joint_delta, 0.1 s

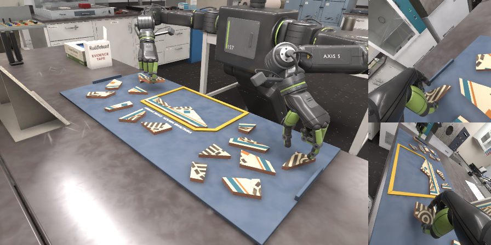R joints 93 63 -92 118 96 -52 -8, 429 -160 57, 2 2 -100, 48 88 3, 25, tips 15 19 124, 15 74 125, 6 44 67, -10 40 59, -21 41 54. L joints 94 74 -94 112 57 -110 117, 413 466 53, 0 4 -100, -8 -100 -4, 28, tips 15 -17 124, 15 -77 125, 6 -44 74, -10 -40 66, -22 -40 59. Torso joints 403. Base. Camera 951 663 399, -56 -66 -49, -77 63 2

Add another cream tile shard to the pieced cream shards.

R505443500516424521625484t501512498i501488498m500500498r500501498l500500498 L497500498499498504502501t500500500i500500500m500500500r500500500l500500500 T503 B500500500
